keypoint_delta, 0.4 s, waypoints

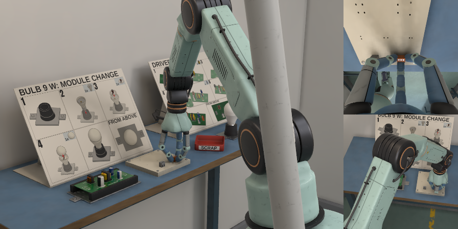R 16 577 1545, 0 100 0, 95 0 32, 11, tips 0 -16 147, 15 10 147, -6 3 146. Camera 607, 0 27 96, 100 0 0

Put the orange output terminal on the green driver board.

R499475500511500503490500496t500506498i492494496m505497497
